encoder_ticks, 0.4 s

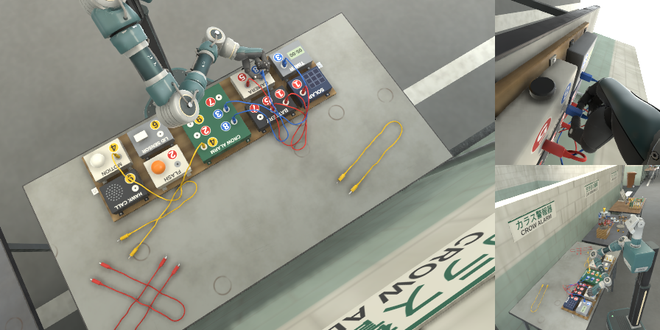R joints 51 28 -110 114 -28 -86 28, 460 -8 62, 77 -48 -41, 51 86 -5, 0, tips 18 34 107, 19 54 108, 6 45 62, -10 43 56, -22 42 51. Torso joints 792. Base. Camera 644 -588 1187, -9 22 -97, 92 40 0
2634,2363,798,3344,1729,1072,2364,0,18,34,107,19,54,108,6,45,62,-10,43,56,-22,42,51,792,0,0,2048

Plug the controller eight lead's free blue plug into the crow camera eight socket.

2639,2375,774,3343,1696,1101,2360,0,22,59,90,25,31,89,6,45,62,-10,43,56,-21,42,51,792,0,0,2048
